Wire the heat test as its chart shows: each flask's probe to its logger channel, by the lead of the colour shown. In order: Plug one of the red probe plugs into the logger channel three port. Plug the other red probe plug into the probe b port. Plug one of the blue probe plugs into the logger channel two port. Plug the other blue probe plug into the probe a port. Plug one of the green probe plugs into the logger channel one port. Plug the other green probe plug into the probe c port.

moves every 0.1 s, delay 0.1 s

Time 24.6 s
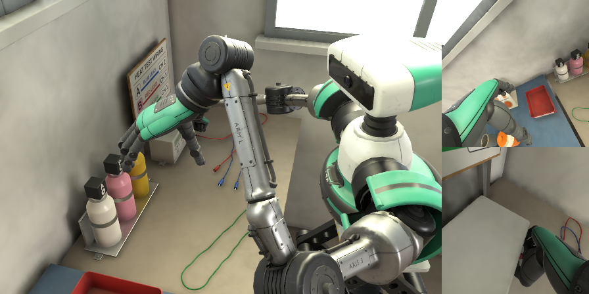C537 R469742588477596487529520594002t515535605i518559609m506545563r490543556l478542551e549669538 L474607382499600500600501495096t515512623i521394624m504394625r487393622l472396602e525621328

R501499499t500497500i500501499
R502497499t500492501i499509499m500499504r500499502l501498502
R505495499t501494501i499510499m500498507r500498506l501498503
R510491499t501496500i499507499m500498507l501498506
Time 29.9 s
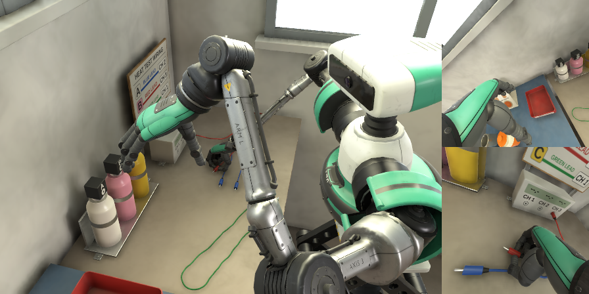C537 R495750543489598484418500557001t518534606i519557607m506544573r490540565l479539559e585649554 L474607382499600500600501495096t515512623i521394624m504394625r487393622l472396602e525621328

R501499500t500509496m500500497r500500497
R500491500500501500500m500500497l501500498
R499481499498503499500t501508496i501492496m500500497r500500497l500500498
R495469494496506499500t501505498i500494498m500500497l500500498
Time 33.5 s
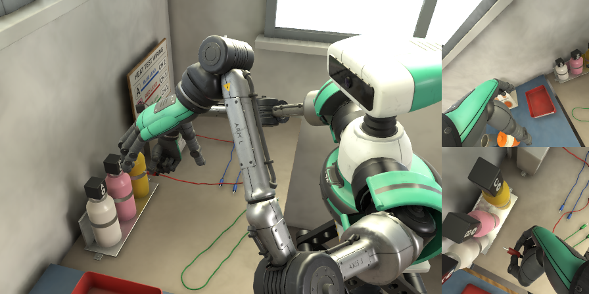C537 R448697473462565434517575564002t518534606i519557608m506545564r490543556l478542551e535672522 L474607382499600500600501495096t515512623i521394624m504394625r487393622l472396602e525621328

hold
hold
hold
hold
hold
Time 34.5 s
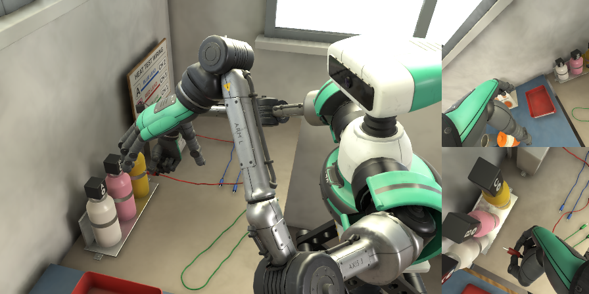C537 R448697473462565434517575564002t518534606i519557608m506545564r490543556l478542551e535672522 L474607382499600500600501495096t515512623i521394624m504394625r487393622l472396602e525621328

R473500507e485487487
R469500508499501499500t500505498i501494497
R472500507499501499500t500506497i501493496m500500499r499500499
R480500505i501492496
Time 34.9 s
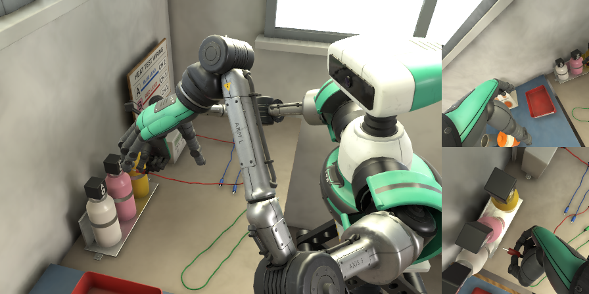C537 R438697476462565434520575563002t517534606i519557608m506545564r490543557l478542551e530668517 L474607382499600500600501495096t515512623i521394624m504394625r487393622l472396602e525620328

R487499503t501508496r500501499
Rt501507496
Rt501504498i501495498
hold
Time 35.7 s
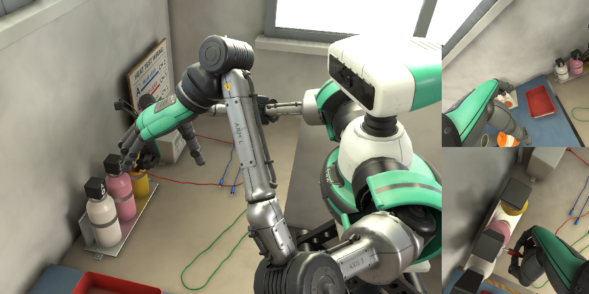C537 R432698477462565435521575563002t517534606i518557608m506545563r490543556l478542551e526665513 L474607382499600500600501495096t515512623i521394624m504394625r487393622l472396602e525620328

hold
hold
hold
hold
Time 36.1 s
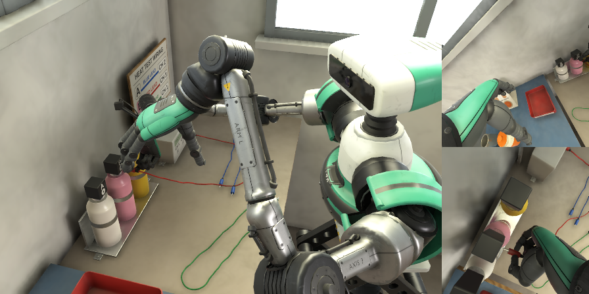C537 R432698477462565435521575563002t517534606i518557608m506545563r490543556l478542551e526665513 L474607382499600500600501495096t515512623i521394624m504394625r487393622l472396602e525620328

hold
hold
R500500501
R498500502
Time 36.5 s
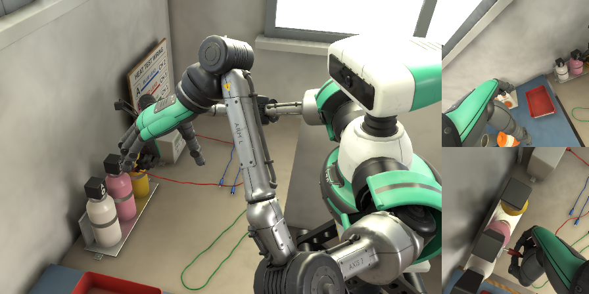C537 R432698477462565435521575563002t517534606i518557608m506545563r490543556l478542551e526665513 L474607382499600500600501495096t515512623i521394624m504394625r487393622l472396602e525620328

R497500502
R496499501
R495499501
R495499500
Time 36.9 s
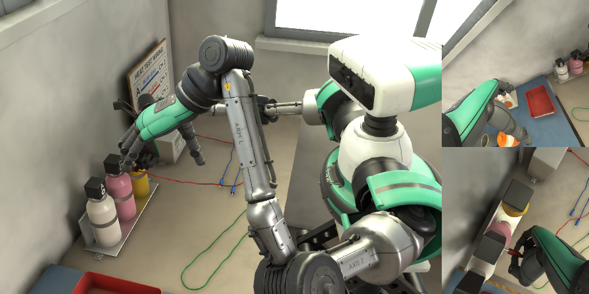C537 R431698478462565435521575563002t517534606i518557608m506545563r490543556l478542551e525665512 L474607382499600500600501495096t515512623i521394624m504394625r487393622l472396602e525620328

R496499500
R497499500t500504498i501494497m500500501
Rt500505497i501493496
R498499500t501506497i502492496m500501500
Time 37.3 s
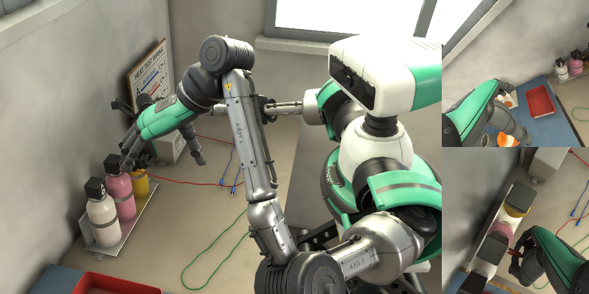C537 R429698478462565435521575563002t516534606i518557608m506545563r490543556l478542551e524664511 L474607382499600500600501495096t515512623i521394624m504394625r487393622l472396602e525620328

Rt502507496i502491495m500500499
Rt502508496i502490495
hold
Rt502508496
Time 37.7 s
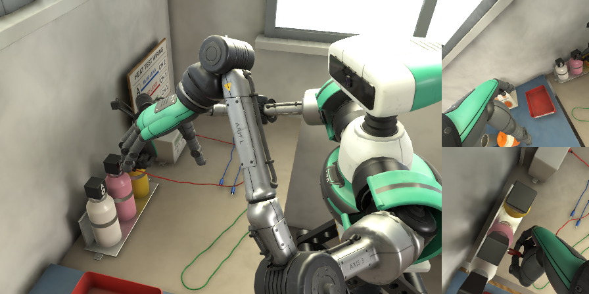C537 R429698478462565435521575563001t516535606i519557608m506545563r490543556l478542551e524664511 L474607382499600500600501495096t515512623i521394624m504394625r487393622l472396602e525620328

Rt502510496i502489494
R496498500t502515492i503484490m500500501
R493498500t503517490i503482488
R491497501t503517490
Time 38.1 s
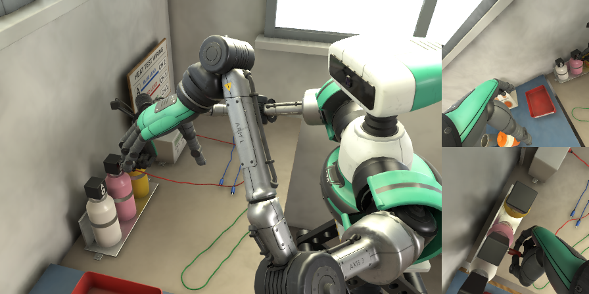C537 R429698479462565435521575563000t516535606i519556608m506545563r490543556l478542551e524663511 L475607382499600500600501495096t515512623i521394624m504394625r487393622l472396602e525620328

R491498501
R490498501i504481488m500500499
R489497501501500501500
R490497501
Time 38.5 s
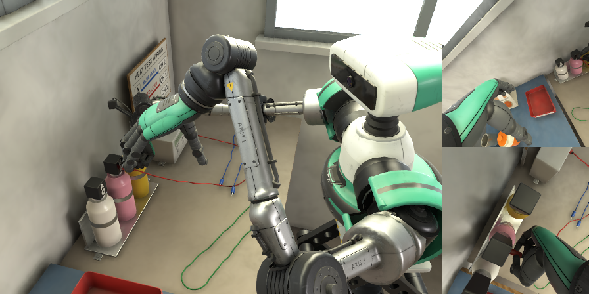C537 R427697479462565435521575563000t514536605i518557608m506545563r490543556l478542551e523662508 L475607382499600500600501495096t515512623i521394624m504394625r487393622l472396602e525620328

R492497500
R493497499
R493496499
hold
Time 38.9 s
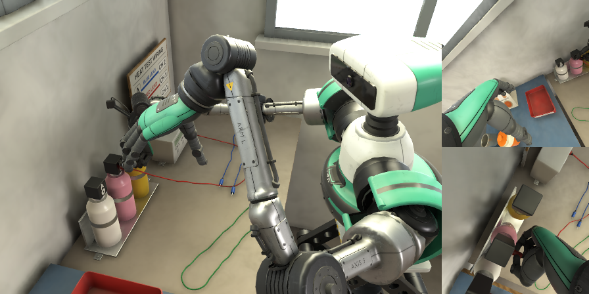C537 R426697479462566435521574563000t514536605i518557608m506545562r490543556l478542551e522661507 L475607382499600500600501495096t515512623i521394624m504394625r487393622l472396602e525620328

hold
R497499499
R502501499
R503501499
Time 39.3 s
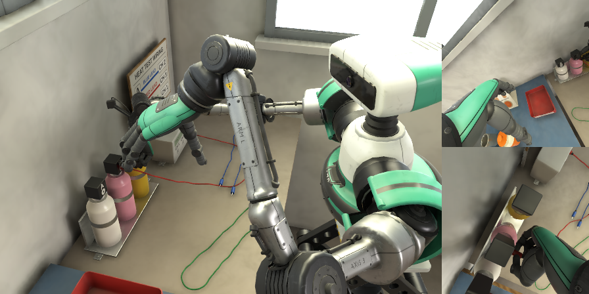C537 R426697479461566435521575563000t515536605i518557608m506545562r490543556l478542551e522661508 L475607382499600500600501495096t515512623i521394624m504394625r487393622l472396602e525620328

R503500499
R503500499
hold
hold
Rt502509496i502491495
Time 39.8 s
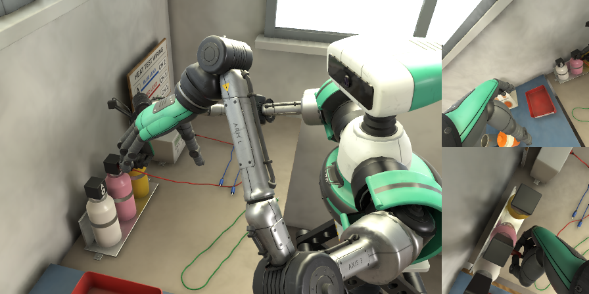C537 R427697479461566435521575563000t516535606i519556608m506545562r490543556l478542551e523662509 L474608382500600500600500495096t515512623i521394624m504394625r487393622l472396602e525620328

R501499499t499500500i500499500
R500499499t500499500i500501500
Rt500498500i500501500
R501499500t500498500i500501499
Rt500497500i499502499
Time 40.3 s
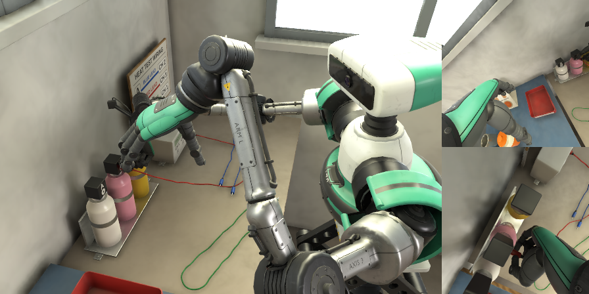C537 R427697479462566435521575563003t516534606i519558609m506545562r490543556l478542551e523662509 L474607382499600500600501495096t515512623i521394624m504394625r487393622l472396602e525620328

R503498501t500492501i498510499m500499504r500498503l501498502
R506497502t500493500i498511499m500499506r500499503l501498503
R511494504t501497500i499507500m500500506r500498506l500498505
R518491507t501500500i500501500m500500506r500500504l500499504
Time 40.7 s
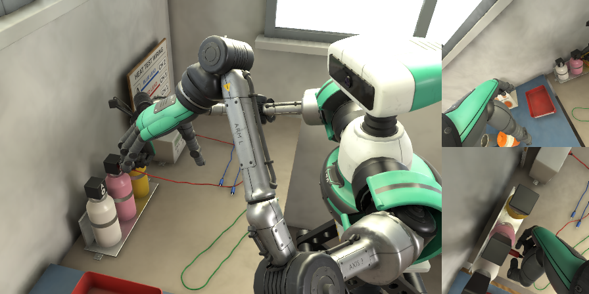C537 R428697479461566435520575563014t516526607i517567608m506544566r490542558l479540553e524663510 L474607382499600500600501495096t515512623i521394624m504394625r487393622l472396602e525620328

R530488512501497500500m500500506r500499502
R540487517503492502500r500500502l501500502e526507538
R543495520507485505500e532506542
R542505522511478506500r500500502l500500502
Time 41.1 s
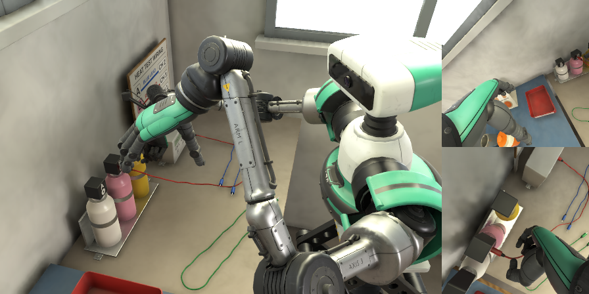C537 R440692484463567435516573566014t517526607i517568608m506544573r490541562l479539557e532666522 L474608382500600500600500495096t515512623i521394624m504394625r487393622l472396602e525620328

R540512522512474507500r500500502
R538515522512474507500
R537519522513474508500
R536523523513474508500r500499501l501500501
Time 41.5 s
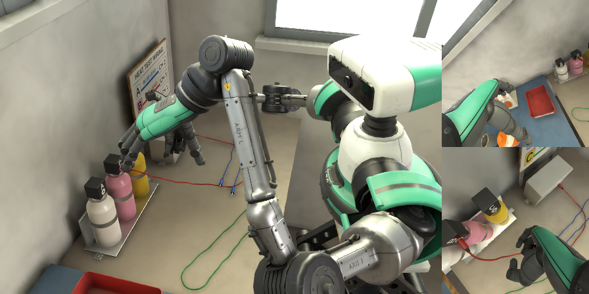C537 R458696493477575437484561578014t517526607i517568608m506544574r490541565l478539559e548668537 L474607382499600500600501495096t515512623i521394624m504394625r487393622l472396602e525621328

R535527523513474508500
R535529523512475508500
R535531524512475508500
R534531524512475508500
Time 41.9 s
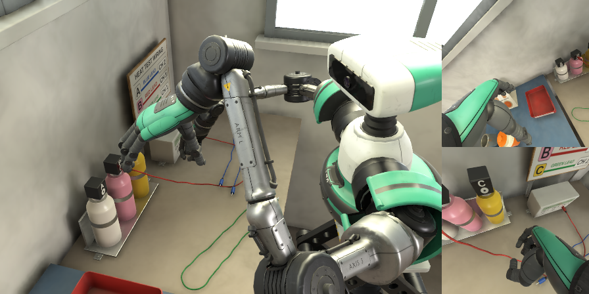C537 R473708503490584447448541575014t517526607i517568608m506544574r490540566l479539560e568662549 L474607382499600500600501495096t515512623i521394624m504394625r487393622l472396602e525621328

R534531523513475508500
R535531523513475508500
R535531523512475508500
R534532522512476508500
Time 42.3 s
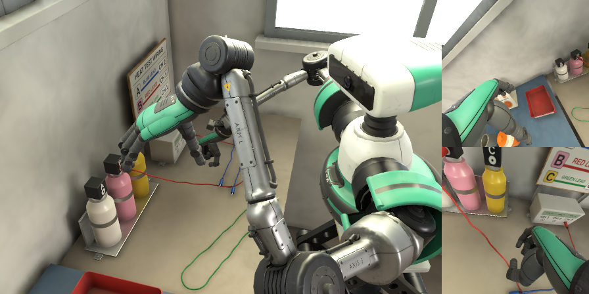C537 R488722514497593463419519555014t517526607i517568608m506544574r490540566l479539560e584647555 L474607382499600500600501495096t515512623i521394624m504394625r487393622l472396602e525621328

R528535518510479508500
R521538513508482506500
R513533507506487504500
R505525502503493502500
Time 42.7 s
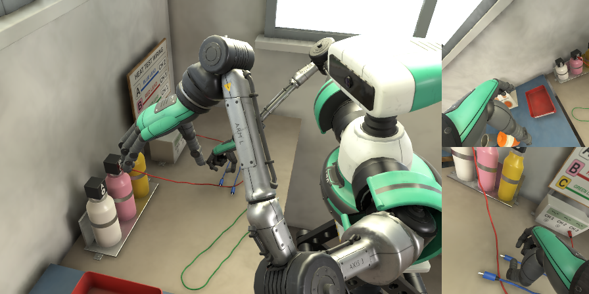C537 R501737522496597478404503528014t517526607i517568608m506544574r490540566l479539560e588639555 L474607382499600500600501495096t515512623i521394624m504394625r487393622l472396602e525621328

R501513500
hold
hold
hold
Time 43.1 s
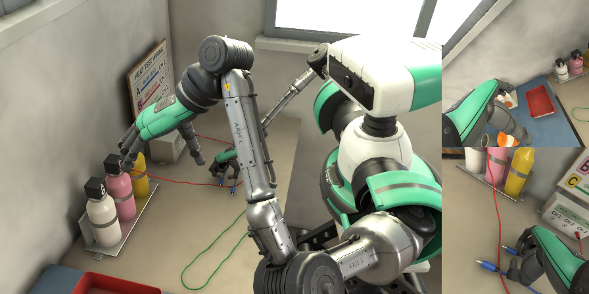C537 R502744523496598480402501522014t517526607i517568608m506544574r490540566l479539560e587643555 L474607382499600500600501495096t515512623i521394624m504394625r487393622l472396602e525621328

hold
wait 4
R498501500501500501500
R495503501
R494505501
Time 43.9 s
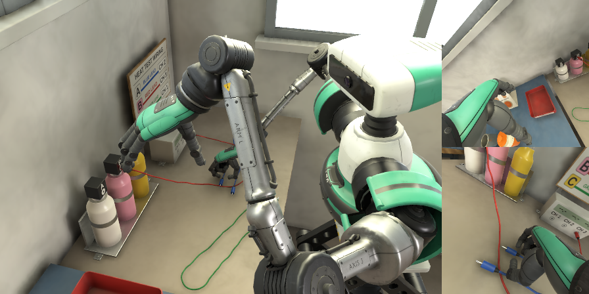C537 R502744523496598480402500522014t517526607i517568608m506544574r490540566l479539560e587643555 L474607382499600500600501495096t515512623i521394624m504394625r487393622l472396602e525621328

R495506501
R497508500
R498510500
R499510500
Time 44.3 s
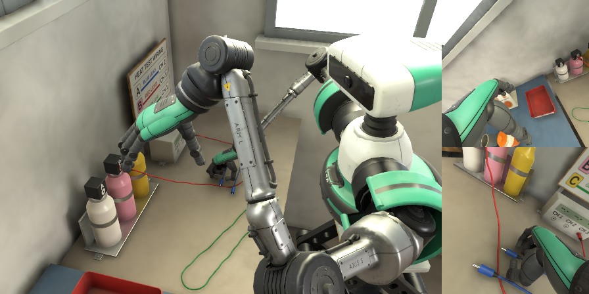C537 R499747523495598481402500522014t517526607i517568608m506544574r490540566l479539560e586647555 L474607382499600500600501495096t515512623i521394624m504394625r487393622l472396602e525621328

R500507500
hold
hold
R500501500t500503500i500497500
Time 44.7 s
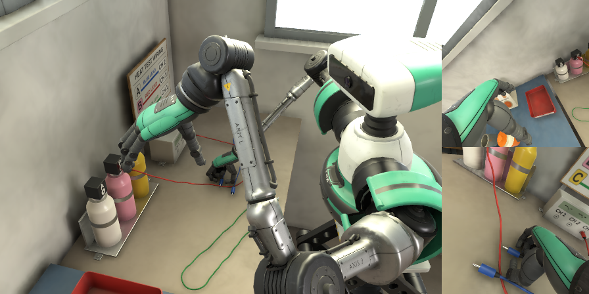C537 R499750523495598481402500522014t517526606i517568608m506544574r490540566l479539560e586649554 L474607382499600500600501495096t515512623i521394624m504394625r487393622l472396602e525621328

R500501499500501500500t501505500i501495500
hold
Ri501495500
Ri500495500
Rt500501500i500495500
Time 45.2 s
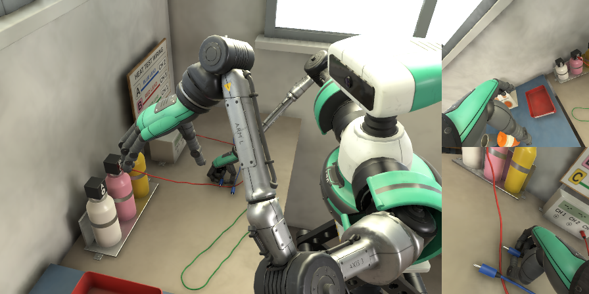C537 R499750523495598481403500523007t518531606i518562608m506544574r490540566l479539560e586649554 L474607382499600500600501495096t515512623i521394624m504394625r487393622l472396602e525621328

Rt500502500i500495500
Rt500503500i501495500
Rt500502500i500499500
Rt500503498i500498498r500500499l500500499
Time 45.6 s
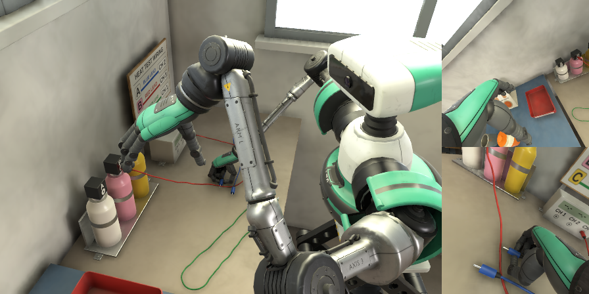C537 R499750523495598481403500523003t518532606i519557608m506544574r490540566l479539560e586650554 L474607382499600500600501495096t515512623i521394624m504394625r487393622l472396602e525621328

Rt500506497i501494496m500500497r500500497l500500497
Rt501508496i502492495
R500499500m500500497r500500497l501500497
R500491500500501500500t500505498i501494498m500500497r500500497l501501497
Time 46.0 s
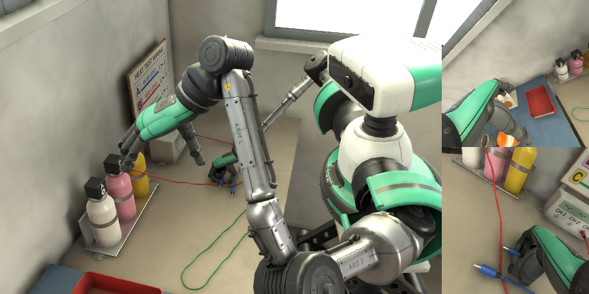C537 R499750523495598481403500523001t518534605i519557607m506544571r490540563l479539557e586650554 L474607382499600500600501495096t515512623i521394624m504394625r487393622l472396602e525621328

R500482501500504500500t500502499i500496499m500500497
R498473506498509499500m500500497r500500497l500500498
R497471512496515497500m500500497r500500497l500500498
R495479520495521496500t500503498i501494497m500500497l500500498
